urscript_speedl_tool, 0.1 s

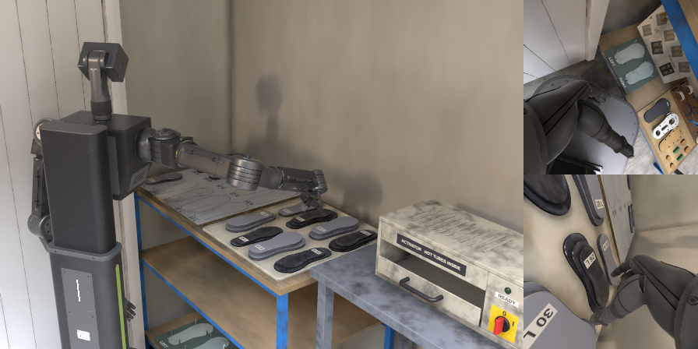R 189 898 2006, 46 82 34, -58 -1 81, 50, tips 13 -3 105, 13 82 106, 6 37 62, -8 34 55, -18 32 50. L -482 1334 2038, 82 48 -31, 20 -75 -63, 81, tips 13 10 103, 18 -89 104, 3 -90 105, -10 -90 102, -24 -88 86. Base. Camera 1804, 0 36 93, 100 0 0

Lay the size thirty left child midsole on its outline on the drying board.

speedl(in_tool([-0.040, -0.134, 0.028, 0.00, -0.08, 0.01]), a=5) # right
rq_move(99) # right
set_thumb([0.000, 0.000, 0.000]) # right
set_index([0.000, 0.000, 0.000]) # right
set_middle([0.000, 0.000, 0.000]) # right
set_ring([0.000, 0.000, 0.000]) # right
set_little([0.000, 0.000, 0.000]) # right
speedl(in_tool([0.000, 0.000, 0.000, 0.00, 0.00, 0.00]), a=5) # left
rq_move(0) # left
set_thumb([0.000, 0.000, 0.000]) # left
set_index([0.000, 0.000, 0.000]) # left
set_middle([0.000, 0.000, 0.000]) # left
set_ring([0.000, 0.000, 0.000]) # left
set_little([0.000, 0.000, 0.000]) # left
set_base([0.000, 0.000, 0.00])
